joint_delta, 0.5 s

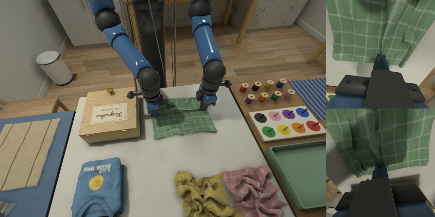R joints -27 6 74 0 -81 -63, 423 -40 13, 1 0 -100, 100 0 1, 2. L joints -3 0 82 0 -82 -87, 424 197 13, 0 0 -100, -100 0 0, 2. Torso joints 796. Base. Camera 826 -25 609, -58 4 -81, 12 99 -4

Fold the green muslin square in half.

R496485552493477499499 L501482553499480509502 B500500500
